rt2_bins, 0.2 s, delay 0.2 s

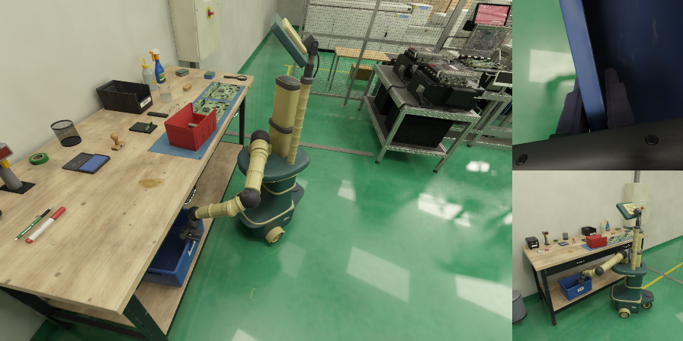R 614 153 405, 35 15 -92, 72 -68 17, 15. Camera 732 874 1565, -45 -60 -66, -83 56 5

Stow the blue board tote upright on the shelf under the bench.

0 129 126 118 128 128 128 254
